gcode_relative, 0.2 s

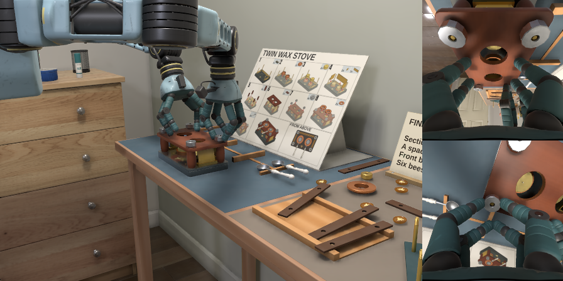R 495 -229 905, 0 0 -100, -33 94 0, 18, tips 19 -17 130, 19 17 131, -19 6 127, -19 -5 127. L 442 -133 911, -2 -47 -88, 100 -4 0, 60, tips 19 38 131, 19 -38 131, -19 -38 131, -19 38 131. Base. Camera -62 -1103 1179, 49 83 -27, 85 -52 -3

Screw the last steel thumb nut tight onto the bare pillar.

T1 G91 G1 X-0.2 Y-6.4 Z-0.2 A-0.1 B0.1 C-20.1 S3.1
T2 G91 G1 X0.0 Y0.0 Z0.0 A0.0 B0.0 C0.0 S65.2
